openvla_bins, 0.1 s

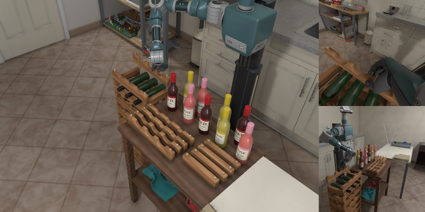R -27 -233 1838, -36 52 78, 62 -50 61, 16, tips 18 31 125, 23 64 125, 4 61 123, -13 57 118, -28 71 109. Base. Camera 1146, -1 -74 -67

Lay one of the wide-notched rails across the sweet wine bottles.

128 133 133 126 129 127 4 128 128 128 128 128 128 128 128 128 128 128 128 128 128 128 128 128 128
